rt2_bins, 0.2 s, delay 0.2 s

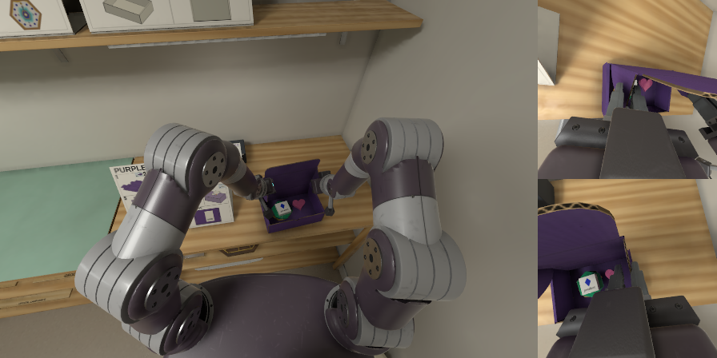R 500 -191 176, 63 5 -77, 17 -98 7, 16. L 459 9 182, 50 -22 -83, 12 -94 32, 17. Base. Head 0 52. Camera 17 0 823, 61 0 -79, 0 -100 0

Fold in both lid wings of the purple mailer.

0 127 127 127 135 117 130 211 128 128 128 128 128 128 210 128 128 128 128 128
